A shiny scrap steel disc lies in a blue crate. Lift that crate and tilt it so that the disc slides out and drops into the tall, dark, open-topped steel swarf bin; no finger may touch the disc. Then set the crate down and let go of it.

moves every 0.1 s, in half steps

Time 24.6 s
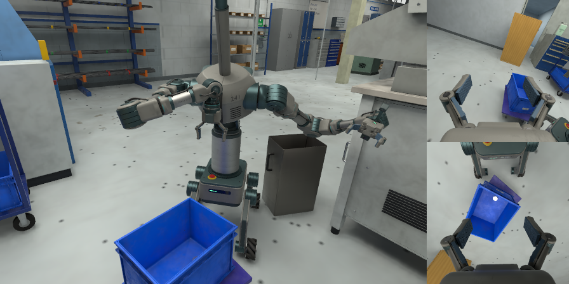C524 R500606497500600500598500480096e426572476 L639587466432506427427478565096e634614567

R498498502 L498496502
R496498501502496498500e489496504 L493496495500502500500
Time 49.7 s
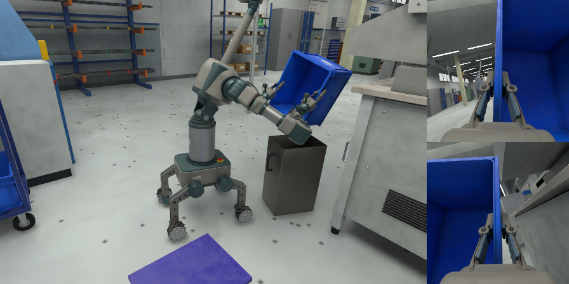C524 R659576621576444532554529421011e600605525 L615575681577444531554530421012e534607733

R519428546476506534500e533458526 L529430563474502535500e493448534
R516434547478504534500e539454539 L529440563474502533500e494444532
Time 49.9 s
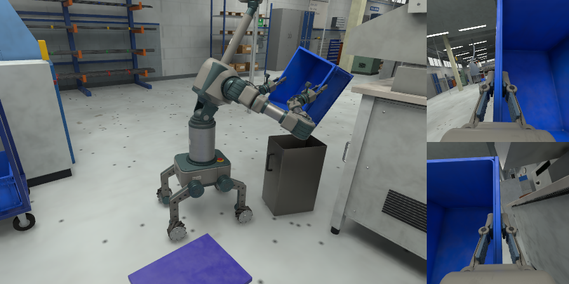C524 R661570626585461536548528417012e603600527 L619568688586461535547529416012e533601736

R516446547478504534500e541450548 L529450563476502534500e495444530
R516460547477504536500e539448554 L529464558477502536500e494446526
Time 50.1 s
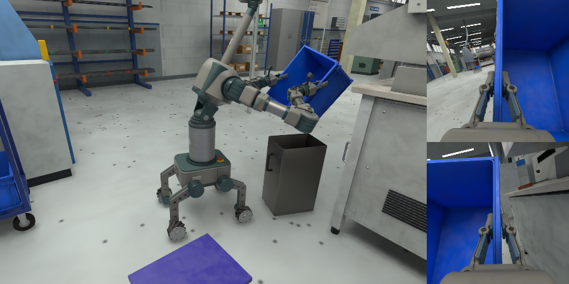C524 R664567632590479538542525413012e608593531 L622565694591480536541526412012e532594740

R516472543478504539500e534448556 L528478554476500540500e497452518
R519480535478504541500 L529488546476500540500e505456510
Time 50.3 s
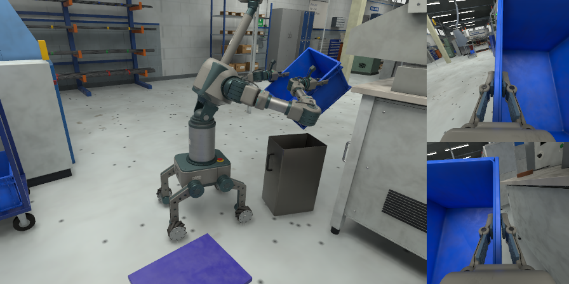C524 R666566636593499537537522410011e612586536 L626563699593500537536522409012e532588742

R523490530477502543500 L532498538478500541500
R528504522477502543500 L534510528477500543500
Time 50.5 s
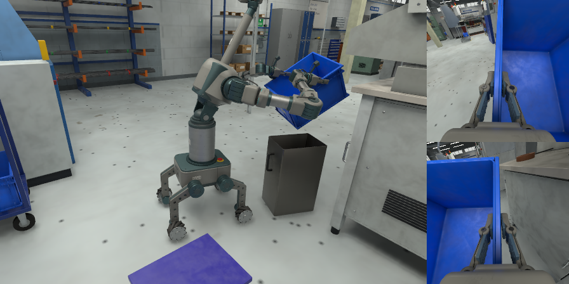C524 R669567639591520535532517407011e615580542 L630565703592520534531518407012e533584743

R528510515480500541500 L533518519478498541500
R526518510481500538500 L528526511481498538500
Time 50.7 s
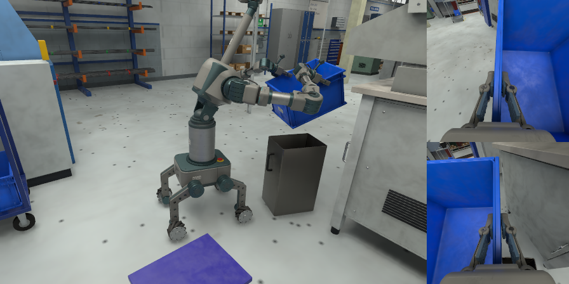C524 R672570641587539531529512405011e616575547 L634568705587539531529512405012e537580741

R522520509485498533500 L524528509483500532500
R513516505491500522500 L517522507489500522500
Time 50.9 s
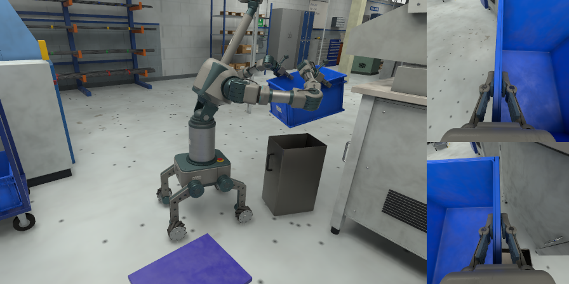C524 R675573642581552527528508404011e617572552 L636572706581552527527508404012e539579740

R506506502498500512500 L507512503497500514500
L500502500
